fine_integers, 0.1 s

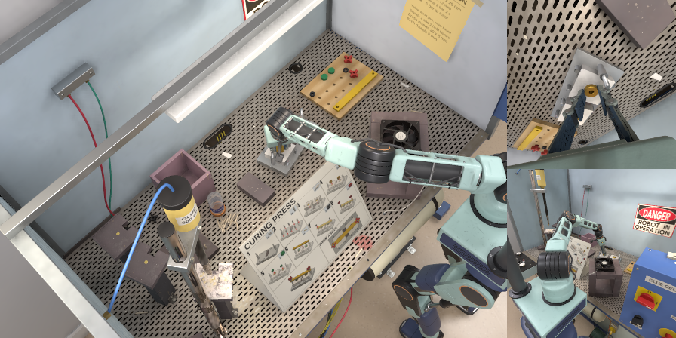R 694 192 71, 26 -18 -95, 57 82 0, 29. Base. Camera -115 907 1746, 42 -30 -86, -70 -71 -9
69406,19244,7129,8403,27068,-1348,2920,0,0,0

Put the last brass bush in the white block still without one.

69406,19244,7129,8404,27071,-1347,4340,-6,-2,0
